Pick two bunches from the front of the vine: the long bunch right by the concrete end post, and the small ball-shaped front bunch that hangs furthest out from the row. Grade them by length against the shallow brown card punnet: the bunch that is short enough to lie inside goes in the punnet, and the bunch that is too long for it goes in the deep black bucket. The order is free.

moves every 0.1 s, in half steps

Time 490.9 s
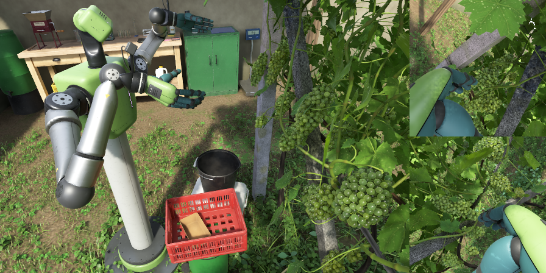C534 R480576435568511572561544434096t515488623i521606624m504606625r487607622l472604602e401627374 L496556564588513455459476412096t515512623i521394624m504394625r487393622l472396602e426579636

hold
hold
L503502505
L508504512500498502500
L513504517497496504500e500508502
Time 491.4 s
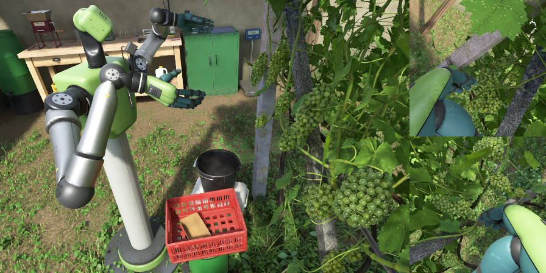C534 R480576435569511572561544434096t515488623i521606624m504606625r487607622l472604602e401627374 L496556565589513456459476412096t515512623i521394624m504394625r487393622l472396602e427581637

L516506522497494506500e495508503
L521510529496494507500e499516504
L528516534496494509500e505526505
L531520537496494509500e507528504
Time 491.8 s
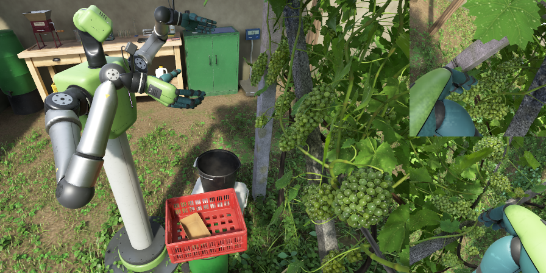C534 R480576435568511572561544434096t515488623i521606624m504606625r487607622l472604602e401627374 L501558571589517459464472411096t515512623i521394624m504394625r487393622l472396602e428584637

L535524540496492511500e509530504
L539528540495492513500e514530503
L543536539497494514500e516532501
L546540536499494516500e519532498
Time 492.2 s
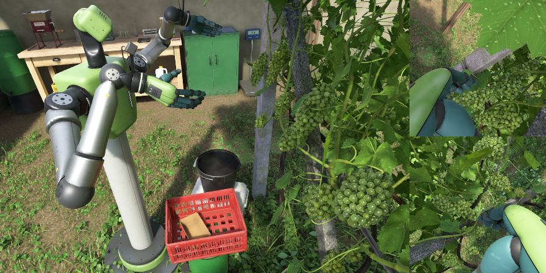C534 R480576435569511572561544434096t515488623i521606624m504606625r487607622l472604602e401627374 L510565579589524462471466410096t515512623i521394624m504394625r487393622l472396602e431592638

L547544532498494518500e525530495
L550548526500496518500e530530494
L551550520502498519500e533530490
L552552514504498519500
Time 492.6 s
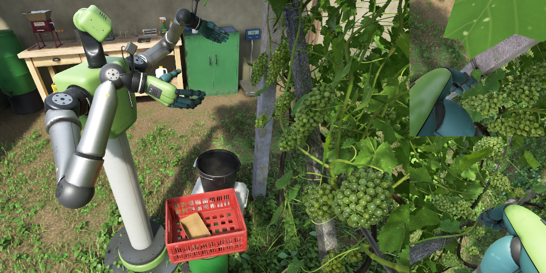C534 R480576435569511572561544434096t515488623i521606624m504606625r487607622l472604602e401627374 L520575585586537465478463410096t515512623i521394624m504394625r487393622l472396602e436598637

L554552506508500520500
L553552502511500518500e542516482
L549548497513502519500e536506483
L548544493515502517500e538502481
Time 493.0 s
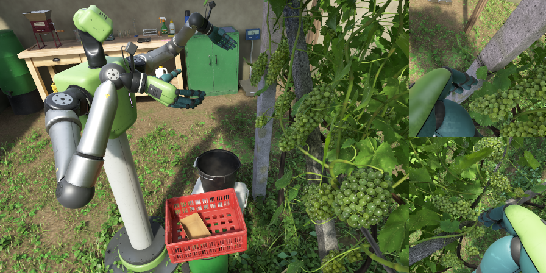C534 R480576435569511572561544434096t515488623i521606624m504606625r487607622l472604602e401627374 L531587586580551467483467407096t515512623i521394624m504394625r487393622l472396602e445601633

L547544489515502517500e541500478
L541538490517502516500e537496479
L534528490520502514500e532490480
L533524490520502514500e531486480
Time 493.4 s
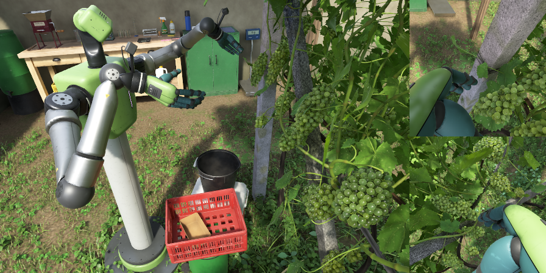C534 R480576435569511572561544434096t515488623i521606624m504606625r487607622l472604602e401627374 L539595584573562472484477404096t515512623i521394624m504394625r487393622l472396602e453600628

L530518492518502512500e528484481
L527514495518500510500e524484482
L523510498517500509500e520484483
L519506498515500507500e517484487
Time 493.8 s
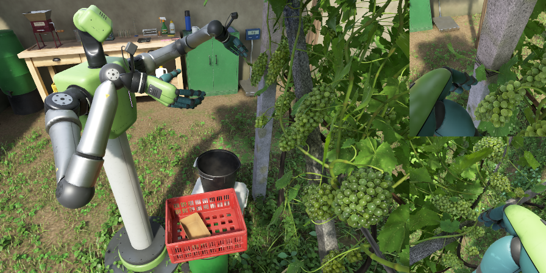C534 R480576435569511572561544434096t515488623i521606624m504606625r487607622l472604602e401627374 L546599583567573482485490402096t515512623i521394624m504394625r487393622l472396602e458597624

L514504501513500505500e513484488
L512502500511500504500e510488490
L508500502509498504500e508490491
L506500501506498503500e505492495
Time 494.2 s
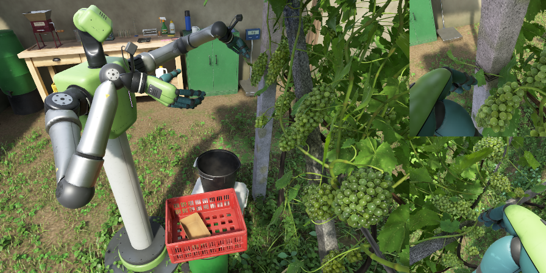C534 R480576435569511572561544434096t515488623i521606624m504606625r487607622l472604602e401627374 L548600583564576488485498401096t515512623i521394624m504394625r487393622l472396602e461594622

L504500501504500501500
hold
hold
L504504503
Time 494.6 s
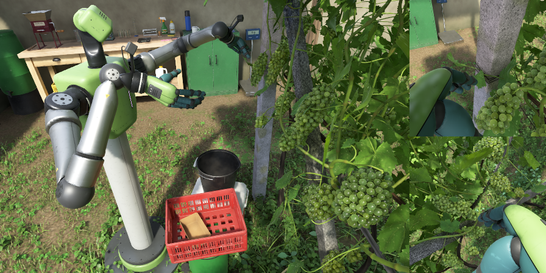C534 R480576435569511572561544434096t515488623i521606624m504606625r487607622l472604602e401627374 L549600583564576491485500401096t515512623i521394624m504394625r487393622l472396602e461594622

L534522513
L567540523
L577540523
L566528515500500500500
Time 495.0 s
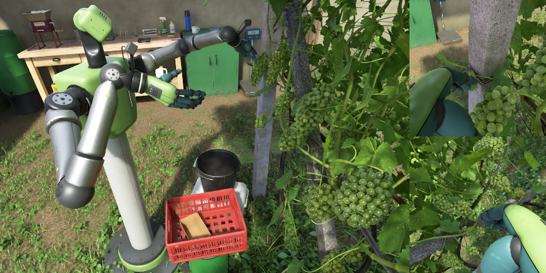C534 R480576435569512572561544434096t515488623i521606624m504606625r487607622l472604602e401627374 L558605586564577491485500401096t515512623i521394624m504394625r487393622l472396602e464595619

L551516508
L540510504
L522504502
hold
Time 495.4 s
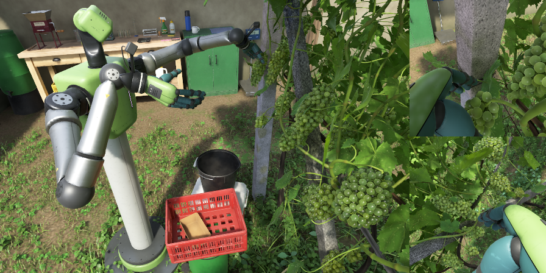C534 R480576435569512572561544434096t515488623i521606624m504606625r487607622l472604602e401627374 L569609588563577491485500401096t515512623i521394624m504394625r487393622l472396602e468595615

L500500500
hold
Lt500498501i500502501m500503500r500503500l500502501
Lt500496501i500505501m500505500r500505500l500503502
Lt500496501m500505500r500505500
Lt500494501i500506500m500505500r500505500
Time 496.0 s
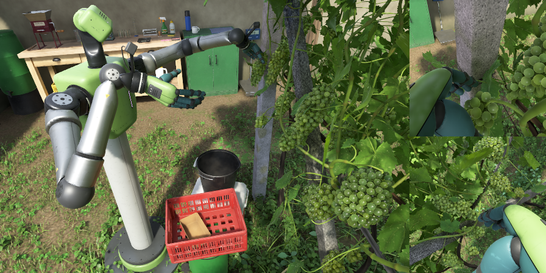C534 R480576435569511572561544434096t515488623i521606624m504606625r487607622l472604602e401627374 L569609588564577491485500401095t515508624i521399625m504398625r488398622l472398604e468595615

Lt500494500i500505500m500505500r500505500l500503502
Lt500495500i500505500m500505500r500505500l500504502
Lt500496500i500505500m500505500r500505500
Lt500495500i500505500m500505500r500505500
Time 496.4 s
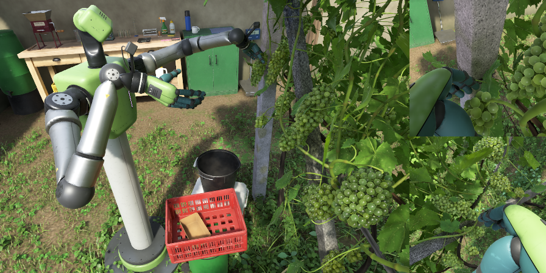C534 R480576435569511572561544434096t515488623i521606624m504606625r487607622l472604602e401627374 L569609588564577491485500401082t515502624i521405625m504404625r488404622l472402606e468595616

Lt500495500i500505500m500505500r500505500l501502501
Lt500495500i500505500m500505500r500505500
Lt500495500i500505500m500505500r500505500l500502501
Lt500495500i500505500m500505500r500505500l500504502
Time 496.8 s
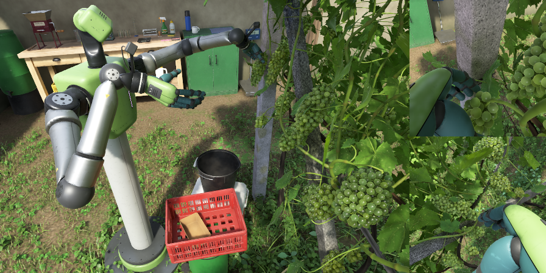C534 R480576435569511572561544434096t515488623i521606624m504606625r487607622l472604602e401627374 L569609588564577491485500401070t515496624i521412625m504410625r488410621l472404607e468595615

Lt500495500i500505500m500505500r500505500
Lt500496500i500505500m500505500r500505500l500504502
Lt500496500i500505500m500505500r500505500l500504501
Lt500496500i500505500m500505500r500505500l500504501
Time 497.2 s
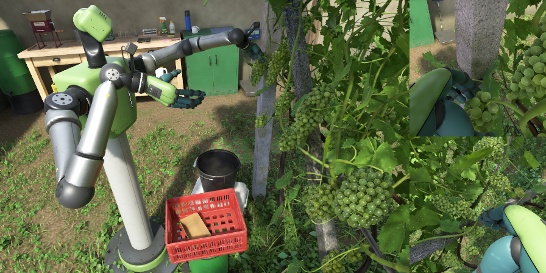C534 R480576435569511572561544434096t515488623i521606624m504606625r487607622l472604602e401627374 L569609588564577491485500401059t515491624i521418625m504416625r488416621l472410609e468595615

Lt500496500i500501500m500505500r500505500l500504500
L500500500t500496500m500505500r500505500l500501499
Lt500496500i500499500m500505500r500505500l499499499
Lt500496500m500505500r500505500l499498499
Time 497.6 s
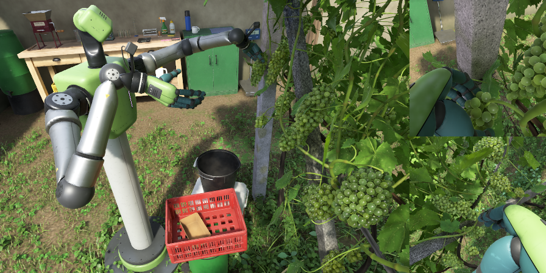C534 R480576435569511572561544434096t515488623i521606624m504606625r487607622l472604602e401627374 L569609588564577491485500401051t515486624i521418625m504422625r488422622l473417611e468595616

Lt500496500m500505500r500505500l499497498
Lt500501500m500505500r499500500l499497498
Lm500505500l499492498
Lm500505500r500499500
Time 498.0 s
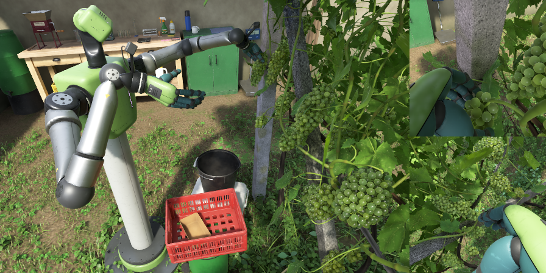C534 R480576435569511572561544434096t515488623i521606624m504606625r487607622l472604602e401627374 L569609588564577491485500401048t515486624i521418625m504429625r487423622l473417611e468595616

Lm500505500
Lm500505500
Lm500505500
Lm500505500
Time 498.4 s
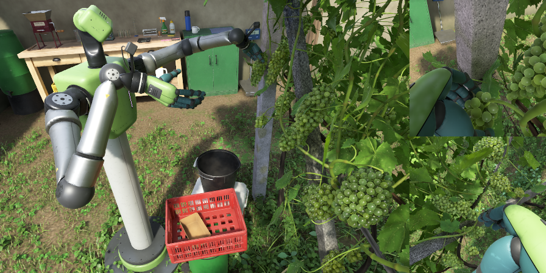C534 R480576435569511572561544434096t515488623i521606624m504606625r487607622l472604602e401627374 L569609588564577491485500401045t515486624i521418625m504435625r487423622l472410609e468595616

Lm500505500
Lm500505500
Lt500496500i500502500m500501499r500501500
Lt500488499i500506500m500502499r500502500
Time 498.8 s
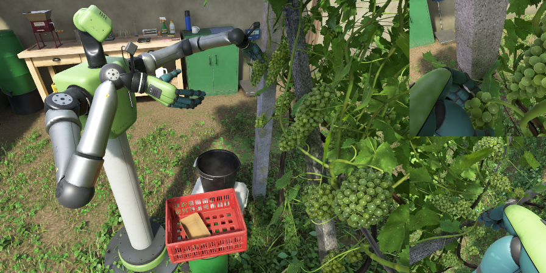C534 R480576435569511572561544434096t515488623i521606624m504606625r487607622l472604602e401627374 L569609588564577491485500401042t515485624i521418625m504438626r487423622l472410609e468595616

Lt501481497i500510499m500504498r500503500
Lt501480496i500510499m500505497
Lt502480496i500512499m500507497r500504499
Lt502480496m500507497
Lm500507498
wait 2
L498508500499500506500
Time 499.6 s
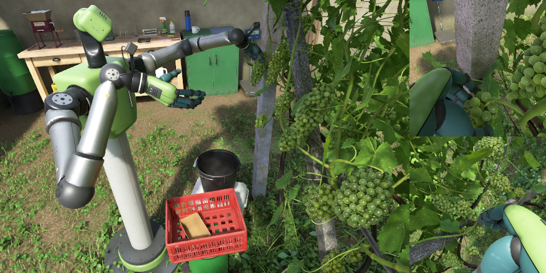C534 R480576435569511572561544434096t515488623i521606624m504606625r487607622l472604602e401627374 L569609588564577490485500401036t515482624i521421625m504440625r487425621l472410609e468595616

L494518499498500512500
L492528500499500516500t501480496i499512498
L490540500498498520500e503496496
L488532498497498518500t500484497i499512498m501502500
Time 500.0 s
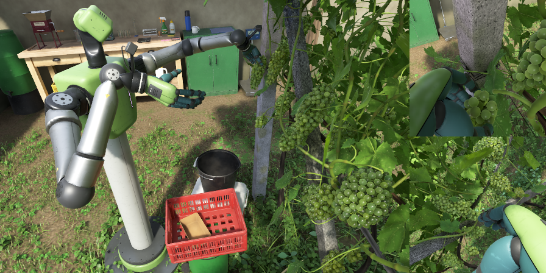C534 R480576435569512572561544434096t515488623i521606624m504606625r487607622l472604602e401627374 L567615588555583490485497401033t516480624i521421625m504443624r487425621l472410609e468595615

L480532496497500518500t499485497r501503500
L466530495499500516500i499510499m501503499
L452524495500500510500
L442520493
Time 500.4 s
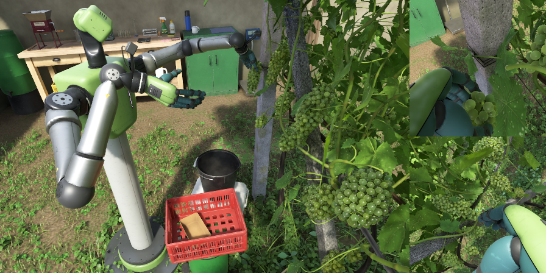C534 R480576435568511572561544434096t515488623i521606624m504606625r487607622l472604602e401627374 L560622587546588489486495401032t516480624i521422625m504442625r488426621l472410609e467596617

L440516492
L462508495t500484497m500504498r500503499
Lt500482496i499511498m500505498
L500500500
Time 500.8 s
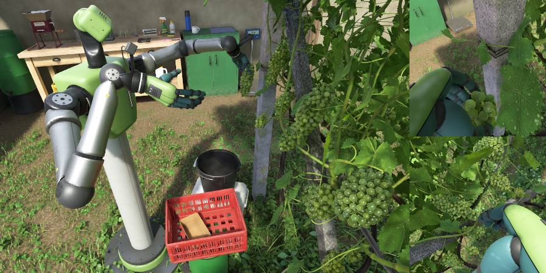C534 R480576435568511572561544434096t515488623i521606624m504606625r487607622l472604602e401627374 L552624586546588489486495401032t516480624i521422625m504442625r488427621l472410609e463598621

Lt499488498i500508499m500503499r500502500
Lm500502499
hold
L500496500
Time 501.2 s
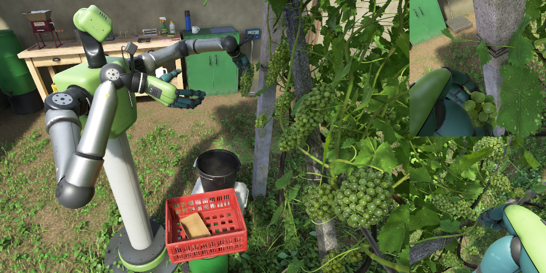C534 R480576435569511572561544434096t515488623i521606624m504606625r487607622l472604602e401627374 L552624586546588489486495401032t515480624i521423625m504443625r487427621l472410609e463598621

hold
hold
hold
L485536483499510504500
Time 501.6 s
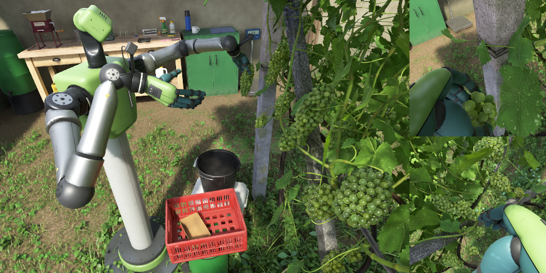C534 R480576435569511572561544434096t515488623i521606624m504606625r487607622l472604602e401627374 L552624586546588488485494401032t515480624i521423625m504443625r487427621l472410609e463598621

L470574466498518508500
L463590460498520510500
L463588460498520510500
L463588460498520510500e488510510
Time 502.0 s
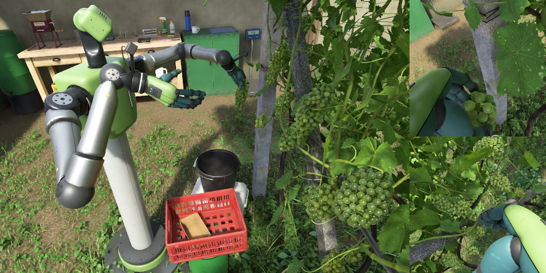C534 R480576435568511572561544434096t515488623i521606624m504606625r487607622l472604602e401627374 L543644577537591481471492405032t515480624i521423625m504443625r487427621l472410609e460602623

L465588459498522510500e493508507
L465586459496520509500e495512503
L463590460498520510500e500514500
L463590460498522510500
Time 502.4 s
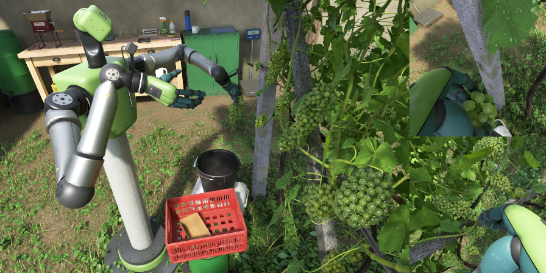C534 R480576435569511572561544434096t515488623i521606624m504606625r487607622l472604602e401627374 L535664568527593474457488410032t515480624i521423625m504443625r487427621l472410609e459604624

L465588459498522510500
L465588459498520510500
L465590459498520510500
L465588460498520510500
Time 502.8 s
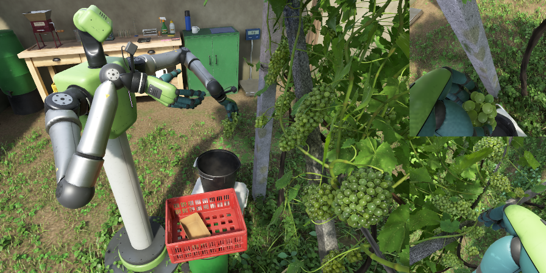C534 R480576435569511572561544434096t515488623i521606624m504606625r487607622l472604602e401627374 L527684558516594469445483418032t515480624i521423625m504443625r487427621l472410609e461609622

L465588460498520510500t501487498m500501500
L465588459498520508500e521522478
L465586459498520508500e523522476
L469576463498518508500e521524478
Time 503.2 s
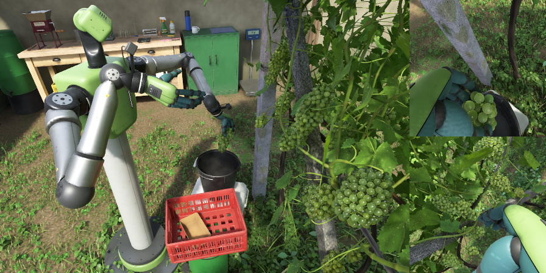C534 R480576435569511572561544434096t515488623i521606624m504606625r487607622l472604602e401627374 L519703550505594467435478428032t515480624i521423625m504442625r487426622l472410609e466614617

L475562473498514508500e516522481
L487534485499508504500
L495510495
hold
hold
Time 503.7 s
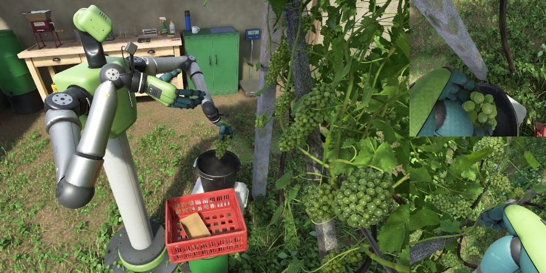C534 R480576435569511572561544434096t515488623i521606624m504606625r487607622l472604602e401627374 L516710547501594466431476431032t515480624i521423625m504442625r487426622l472410609e468618614

L496538507500498500500
L493578515500496500500
L493598515t502486497i499508499r500503499
L496596507500498500500t502484496i499509499e514542468
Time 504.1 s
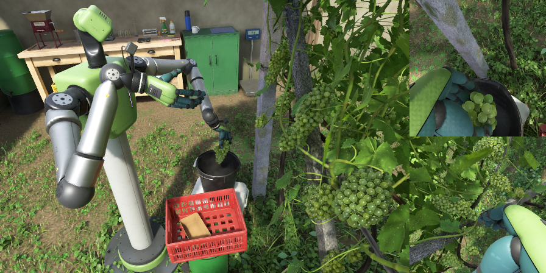C534 R480576435569512572561544434096t515488623i521606624m504606625r487607622l472604602e401627374 L515724549502594466433476430032t515480624i521423625m504442625r487426621l472410609e469624611

L497596504t502482496i499510499m500502499e516544462
L500596502t502481496i500511499e512550460
L500596502t501482496e508554459
L500596500t501485497i500509499e505556456
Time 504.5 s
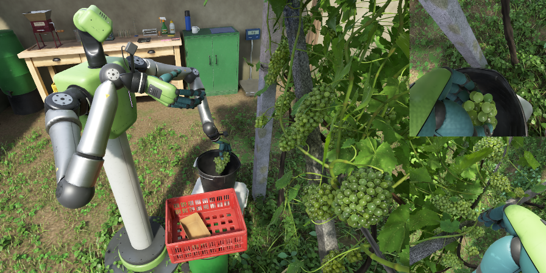C534 R480576435569512572561544434096t515488623i521606624m504606625r487607622l472604602e401627374 L515745549502594465433476430031t516479624i521423625m504442625r487427621l472410609e471634603

L498596500t501483496i500510498e501558453
L500596500t501482495i500511498e497560451
L500594502e494562448
L500592502r501503500e489562443
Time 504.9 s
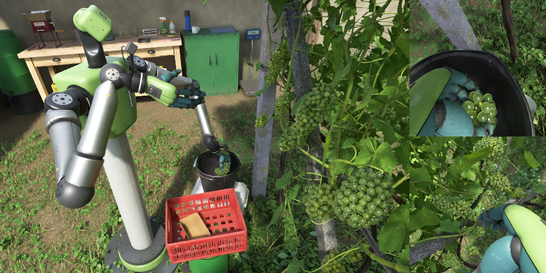C534 R480576435569512572561544434096t515488623i521606624m504606625r487607622l472604602e401627374 L515767549502594465433475430031t516479624i521423625m504442625r487427621l472410609e471648592

L500582500
L500572500
L500560502
L500548502t500486497i499508499
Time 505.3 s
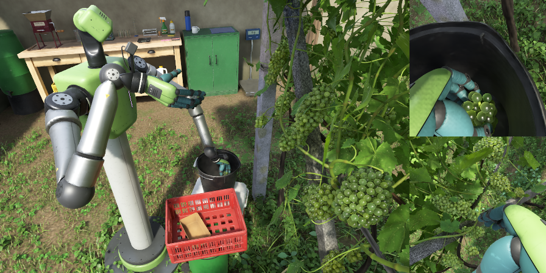C534 R480576435569511572561544434096t515488623i521606624m504606625r487607622l472604602e401627374 L515783549502594465433475430031t516479624i521424625m504442625r487427622l472410609e466660580

L500536500t500484496i499509499r501504499
L500526500t500486497i500508499
L500514500t499489498i500506500m500501500
Lt498486497i500507499m500501500r500503500
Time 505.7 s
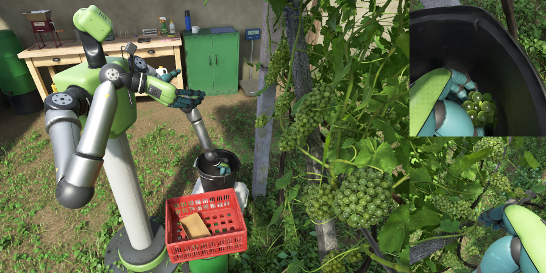C534 R480576435569511572561544434096t515488623i521606624m504606625r487607622l472604602e401627374 L515789549503594465433476430031t517479624i521424625m504443625r488427621l472410609e464665575

Lt498484496i500508499
Lt498481496i500510499m500501500
Lt498486497i500507499
Lt499495499i500502500r500501500
Lt500501500i500499500m500499500r500499500
Lt500501500i500499500m500498500l500499499
Lt500502500i500498500m500497500r500497500l500498499
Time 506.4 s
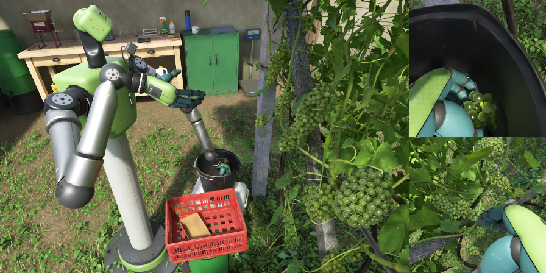C534 R480576435569511572561544434096t515488623i521606624m504606625r487607622l472604602e401627374 L515789549502594466433476430034t517481624i521422625m504443624r487427621l472410609e464665575

Lt500502500i500498500m500496501r500497500l500497499
Lt499505500i500494500m500490501r500493500l499493497
Lt499511500i500488500m500481501r501488500l500490496
Lt498515500i499481499m500464499r501481499l500488494
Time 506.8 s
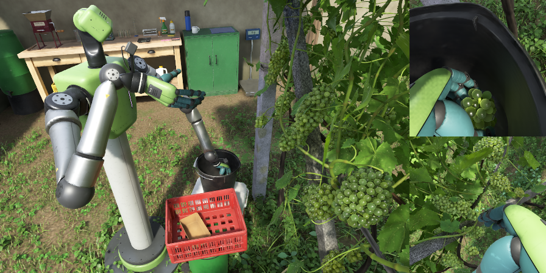C534 R480576435569511572561544434096t515488623i521606624m504606625r487607622l472604602e401627374 L515789549502594466433476430046t517486624i521414625m505437624r487419621l472406608e464665574

L498502502t499514500i499481498m500464499r501480499
Lt499507500i499486498m499466499r500483498l499493496
Li500495500m499470497
L498498502i500502501m499482498r500501501l499497498
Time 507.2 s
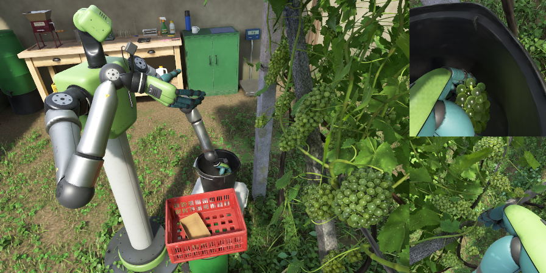C534 R480576435569511572561544434096t515488623i521606624m504606625r487607622l472604602e401627374 L515790549502594466433476430089t515499624i521391623m504399622r488397620l473399604e463665574

L500478500i500508502m499500501r500509502l499498499e517478520
L502452500i500510502m500514504r500510502l499500500
L500430500i500509501m500515504
L498418500i500507501m500510502l500501501
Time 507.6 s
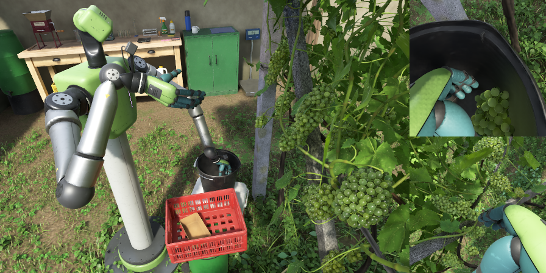C534 R480576435568511572561544434096t515488623i521606624m504606625r487607622l472604602e401627374 L515783549502594466433476430083t515499624i521400625m504401624r488406622l472400605e467658583

L500408500i500506500l500501501e523430562
L500400500l500502501e521428559
L498398500l500503501e511430557
L496400501l500503501e503434556
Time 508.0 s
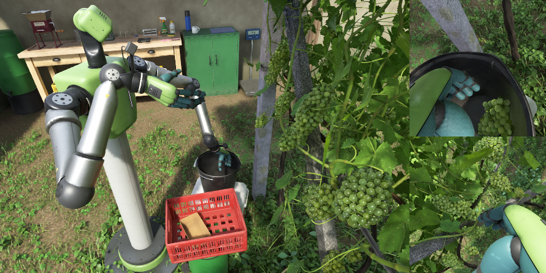C534 R480576435568511572561544434096t515488623i521606624m504606625r487607622l472604602e401627374 L514759549503594466433476429076t515499624i521408625m504408625r488407622l472403606e471643596

L494402501l500503501e498438553
L488402500e492442549
L478402500e486444550
L467406502e480448549
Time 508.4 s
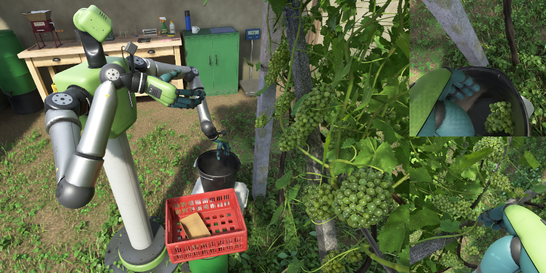C534 R480576435568511572561544435096t515488623i521606624m504606625r487607622l472604602e401627374 L512738550503594466433476430076t515499624i521408625m504408625r488407622l473410609e470630607

L453412501e476454548
L445424501
L463456501
L488486500
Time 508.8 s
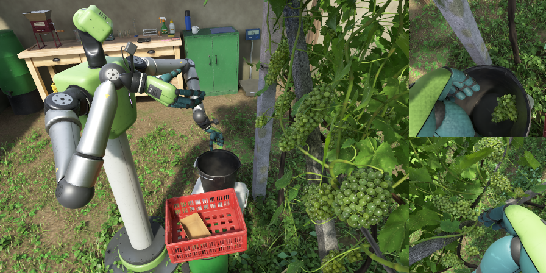C534 R480576435568511572562544435096t515488623i521606624m504606625r487607622l472604602e401627374 L502722550502594466433476430076t515499624i521408625m504408625r488407622l473410609e465623616

hold
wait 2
L500500500
hold
L500502500
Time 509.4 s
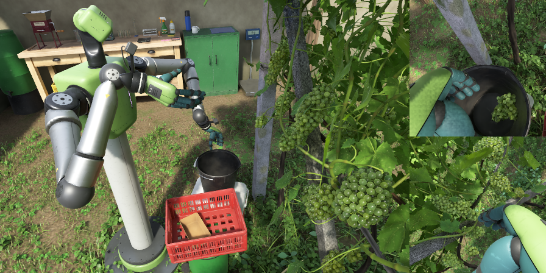C534 R480576435569511572561544434096t515488623i521606624m504606625r487607622l472604602e401627374 L502722550502594466433476430076t515499624i521408625m504408625r488407622l473410609e465622616

hold
hold
hold
R518524524487500506500
R536546546475500513500
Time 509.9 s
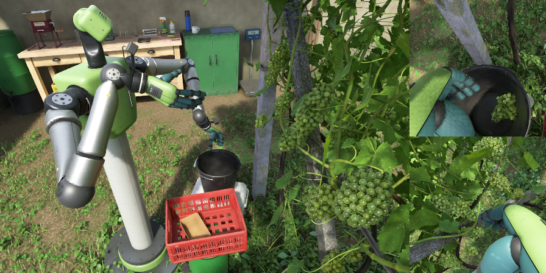C534 R481577435569512572561543434096t515488623i521606624m504606625r487607622l472604602e403626375 L502723550502594466433476430076t515499624i521408625m504408625r488407622l473410609e465623616

R544556558470498517500
R542556557468498516500
R542554555470500517500
R544554556470500517500
